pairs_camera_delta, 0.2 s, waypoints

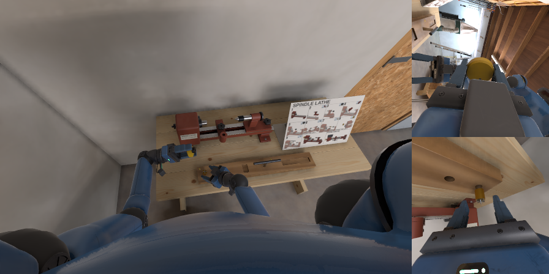R 11 186 895, -56 -2 83, -60 69 -40, 56. L -63 59 763, 96 -19 -18, -25 -47 -85, 57. Base. Camera 1718, 0 -50 -86

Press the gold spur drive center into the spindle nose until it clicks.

R: position x=-10 y=+0 z=+14 rotation rx=+0.0 ry=+0.0 rz=-0.1 grip=-6 | L: position x=+0 y=+0 z=+0 grip=-10 | base forward=+0 left=+0 turn_left=+0.0
